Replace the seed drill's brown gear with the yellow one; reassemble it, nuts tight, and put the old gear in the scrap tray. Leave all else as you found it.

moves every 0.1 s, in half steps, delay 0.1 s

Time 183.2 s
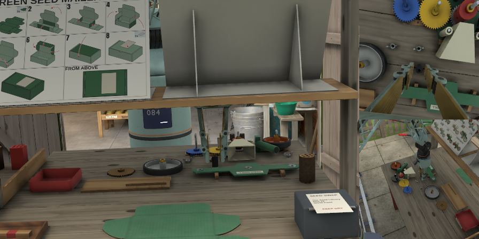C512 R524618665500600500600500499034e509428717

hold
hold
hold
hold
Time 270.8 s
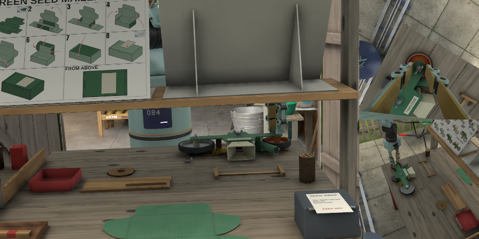C512 R581606705500600500542500409041e547417748

R500500500500422500500
R500500500500422500500
R500500500500424500500
R500500500500424500500
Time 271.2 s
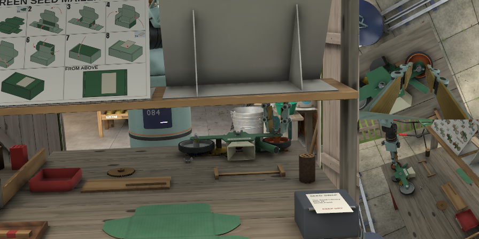C512 R581606705500600500586500449041e547417748

R500500500500422500500
R500500500500422500500
R500500500500422500500
R500500500500422500500
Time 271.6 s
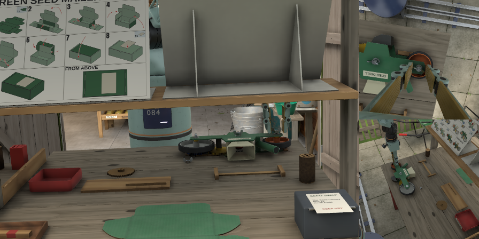C512 R581606705500600500600500507041e547417748

R500500500500422500500
R500500500500422500500
R500500500500422500500
R500500500500424500500
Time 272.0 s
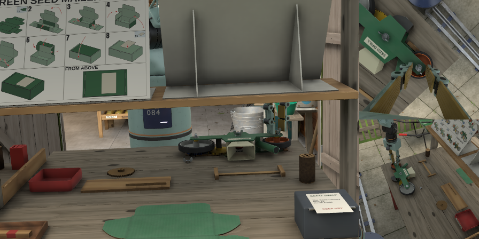C512 R581606705500600500578500563041e546417748

R500500500500422500500
R500500500500422500500
R500500500500422500500
R500500500498422500500
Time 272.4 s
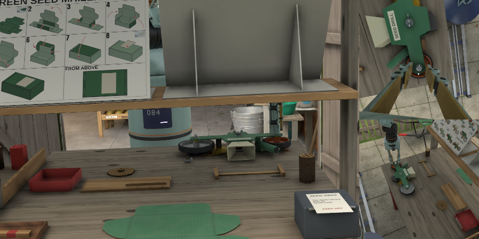C512 R582606705500600500528499596041e546417748

R500500500498422500500
R500500500500422500500
R500500500500424502500
R500500500500424500500
